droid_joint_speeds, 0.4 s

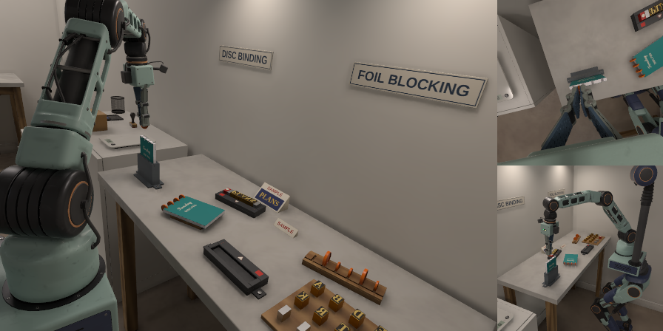R joints -55 36 8 61 -10 80 58, 358 508 217, 9 0 -100, 9 -100 1, 4. Torso joints 261. Base. Camera 13 -504 491, 59 72 -37, 80 -60 10

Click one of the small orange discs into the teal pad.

[-0.06, 0.09, 0.00, -0.09, -0.01, 0.00, 0.06, 1.00, 0.000, 0.000, 0.000, 0.000]
